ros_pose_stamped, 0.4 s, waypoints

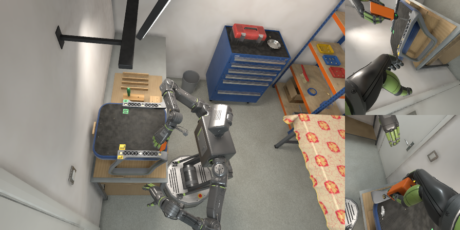R 378 12 1219, -1 -2 -100, 80 61 -2, 33, tips 27 25 124, 19 74 126, 3 72 125, -13 62 121, -27 68 109. L 488 305 1166, 58 0 -81, 2 100 1, 73, tips 15 -3 125, 21 -91 126, 4 -91 125, -13 -91 122, -27 -92 108. Base. Camera 567 560 2486, -19 -50 -84, -98 15 13
right_pose: {position: {x: 0.3776, y: 0.0125, z: 1.2191}, orientation: {x: -0.444, y: -0.896, z: 0.011, w: 0.001}}
right_gripper: {position: 0.0335}
right_thumb: {thumb_x: 0.0268, thumb_y: 0.0245, thumb_z: 0.1236}
right_index: {index_x: 0.0190, index_y: 0.0742, index_z: 0.1257}
right_middle: {middle_x: 0.0028, middle_y: 0.0718, middle_z: 0.1249}
right_ring: {ring_x: -0.0130, ring_y: 0.0616, ring_z: 0.1206}
right_little: {little_x: -0.0274, little_y: 0.0677, little_z: 0.1090}
left_pose: {position: {x: 0.4884, y: 0.3053, z: 1.1657}, orientation: {x: 0.011, y: 0.952, z: 0.003, w: 0.306}}
left_gripper: {position: 0.0732}
left_thumb: {thumb_x: 0.0146, thumb_y: -0.0026, thumb_z: 0.1245}
left_index: {index_x: 0.0213, index_y: -0.0909, index_z: 0.1255}
left_middle: {middle_x: 0.0039, middle_y: -0.0907, middle_z: 0.1255}
left_ring: {ring_x: -0.0126, ring_y: -0.0913, ring_z: 0.1215}
left_little: {little_x: -0.0273, little_y: -0.0923, little_z: 0.1081}
base: {forward: 0.0000, left: 0.0000, turn_left: 0.000}

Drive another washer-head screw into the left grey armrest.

right_pose: {position: {x: 0.3776, y: 0.0125, z: 1.2311}, orientation: {x: -0.427, y: -0.904, z: 0.015, w: 0.007}}
right_gripper: {position: 0.0185}
right_thumb: {thumb_x: 0.0221, thumb_y: 0.0635, thumb_z: 0.1057}
right_index: {index_x: 0.0197, index_y: 0.0448, index_z: 0.1167}
right_middle: {middle_x: 0.0036, middle_y: 0.0602, middle_z: 0.1208}
right_ring: {ring_x: -0.0122, ring_y: 0.0613, ring_z: 0.1205}
right_little: {little_x: -0.0273, little_y: 0.0676, little_z: 0.1090}
left_pose: {position: {x: 0.4881, y: 0.3050, z: 1.1658}, orientation: {x: 0.010, y: 0.952, z: 0.000, w: 0.307}}
left_gripper: {position: 0.0729}
left_thumb: {thumb_x: 0.0146, thumb_y: -0.0018, thumb_z: 0.1247}
left_index: {index_x: 0.0214, index_y: -0.0909, index_z: 0.1255}
left_middle: {middle_x: 0.0039, middle_y: -0.0909, middle_z: 0.1255}
left_ring: {ring_x: -0.0126, ring_y: -0.0907, ring_z: 0.1214}
left_little: {little_x: -0.0273, little_y: -0.0921, little_z: 0.1079}
base: {forward: 0.0000, left: 0.0001, turn_left: 0.001}
